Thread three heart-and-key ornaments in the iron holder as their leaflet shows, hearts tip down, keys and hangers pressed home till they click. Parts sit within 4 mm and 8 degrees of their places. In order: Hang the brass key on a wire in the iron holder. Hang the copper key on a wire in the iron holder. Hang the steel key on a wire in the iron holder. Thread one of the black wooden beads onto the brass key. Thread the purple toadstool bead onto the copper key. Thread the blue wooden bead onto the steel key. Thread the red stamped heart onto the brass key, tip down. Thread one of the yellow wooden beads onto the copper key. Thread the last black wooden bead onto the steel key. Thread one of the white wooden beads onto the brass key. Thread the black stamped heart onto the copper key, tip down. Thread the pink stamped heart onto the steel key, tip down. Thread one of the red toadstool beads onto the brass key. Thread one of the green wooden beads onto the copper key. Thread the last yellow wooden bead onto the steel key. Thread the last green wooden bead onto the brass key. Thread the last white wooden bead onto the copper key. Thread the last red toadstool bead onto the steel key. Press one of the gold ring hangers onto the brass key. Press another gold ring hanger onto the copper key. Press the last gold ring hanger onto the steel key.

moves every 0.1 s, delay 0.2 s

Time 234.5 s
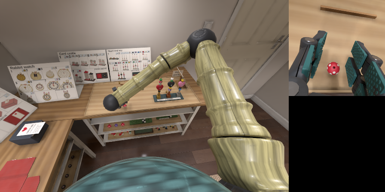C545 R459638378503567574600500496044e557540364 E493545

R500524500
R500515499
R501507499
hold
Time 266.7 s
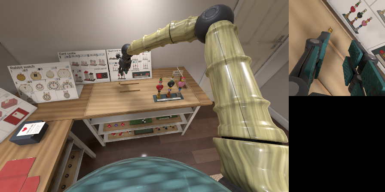C545 R450621442469589533573500568034e556522358 E493545

R477530510506507504500e456502496
R488522506504505503500e470500496
R496512504
R500506501502501500500
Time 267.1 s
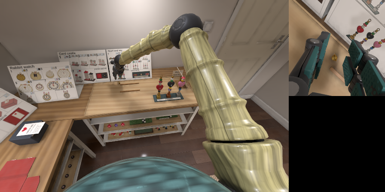C545 R435635449467583545581500559034e535528359 E493545

hold
hold
hold
R504507504500502500500
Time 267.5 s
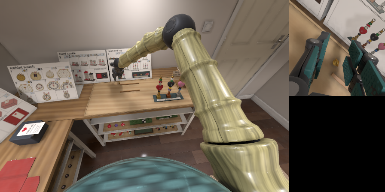C545 R434639450468582548583500556034e530528358 E493545

R506514507500503500500
R504524505499503500500
R503529503499503500500
R501525501500502500500
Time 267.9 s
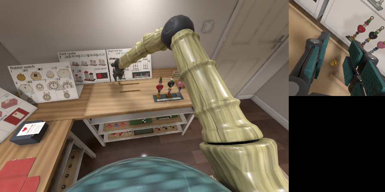C545 R435641452469582548584500555034e529529358 E493545

R500515500
R500506499
hold
R500502499
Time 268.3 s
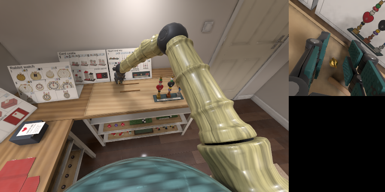C545 R436651452470582549585500552034e526534359 E493545

hold
R500502500500500500466
hold
hold
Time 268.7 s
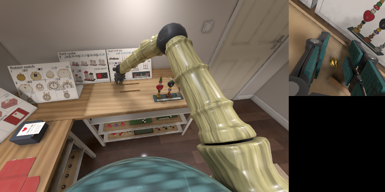C545 R436651452470582549585500552034e525534359 E493545

hold
hold
hold
R500500500
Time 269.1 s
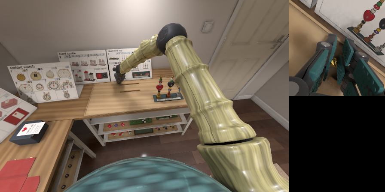C545 R436651452470582549585500552013e525535359 E493545

R500494500
R501485499
R505470498500499500500
R511458496500497500500
R523454492499496500500e540468493
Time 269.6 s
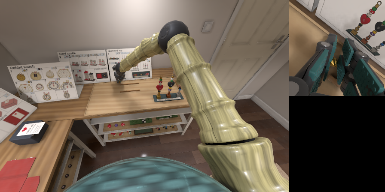C545 R436647452470582549585500552013e526533359 E493545

R534455488499495500500e549465490
R541458484500494500500e558468489
R545461482499494500500e563473488
R548465482499494500500e566478486
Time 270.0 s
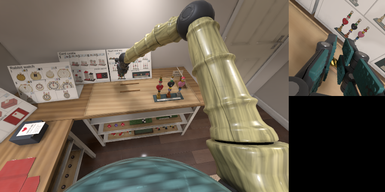C545 R448627448467582547582500558013e541519356 E493545

R549467482499494499500
R550468481499494499500
R550469481499495500500
R551470481499495500500
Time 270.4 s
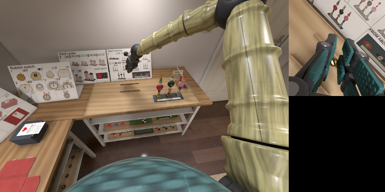C545 R468611440464582544576499564013e568508349 E493545

R552472481499495499500
R552473480499494500500
R553474480499494500500e563506471
R554475481499494500500
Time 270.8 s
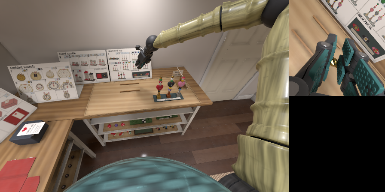C545 R490598431460582541571499570013e596506339 E493545

R554476480499494499500
R555479480499494499500
R556482480499494500500
R557485480499494500500
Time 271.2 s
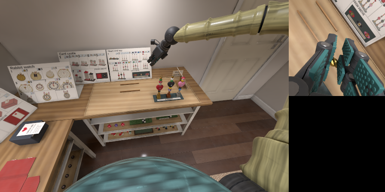C545 R514586422457582537565499576013e623510326 E493545

R558488480499493500500
R558493479499492500500
R558500479499492500500
R556510482500492500500
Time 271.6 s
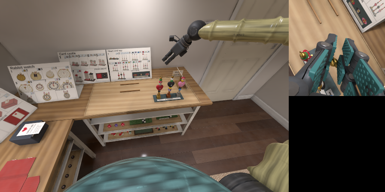C545 R538579413453582532557500582013e646520310 E493545

R551520484500491500500
R536529490499492499500
R518532496499494499500
R502527501499496500500
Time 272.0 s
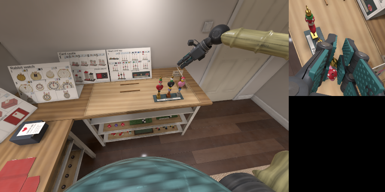C545 R561584406449582527546500589013e662536295 E493545

R495518502500498500500
R496508501
R498503500
hold
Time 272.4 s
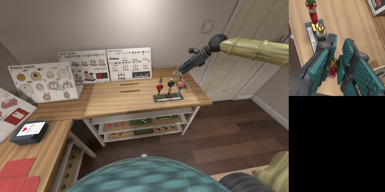C545 R563594406448582523541500591013e664542295 E493545

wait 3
R499501500
R498501500
hold
hold
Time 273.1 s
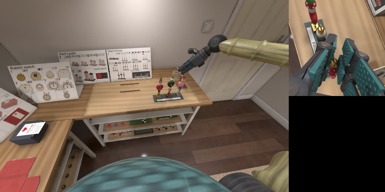C545 R562594406448582523541500591013e664542296 E493545

hold
R505502500500499500500
R510505500500498500500
R510507500500497500500
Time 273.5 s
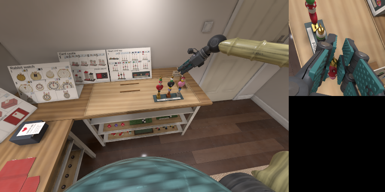C545 R562594406448582523541500591013e664541296 E493545

R507507500
R503506501500499500500
R500505500
R500505500
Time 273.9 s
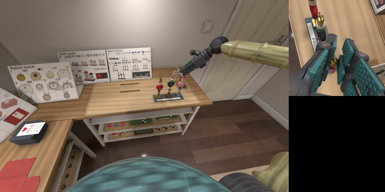C545 R566597406447582521538500593013e665544295 E493545

R500505500
R500505500
R499504500
R499503499
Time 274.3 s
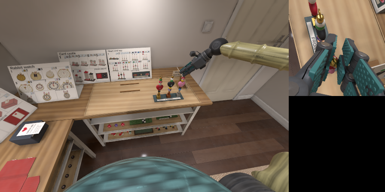C545 R566598406447582521538500593013e665544295 E493545

hold
R500501500
hold
hold
R499503500
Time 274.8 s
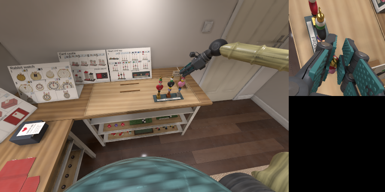C545 R566599406447582521538500593013e665545295 E493545

R500506500
R500507500
R500506500
hold
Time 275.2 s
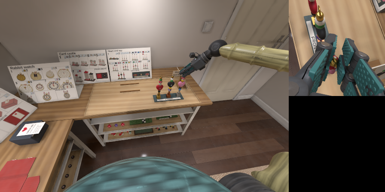C545 R566600406447582521538500593013e665545295 E493545

R500505500
R500502500
R500499500
hold
R499498500
hold
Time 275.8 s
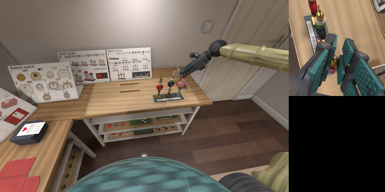C545 R566600406446582521538500593013e665545295 E493545

hold
R500500500
R500501500500500500517
hold
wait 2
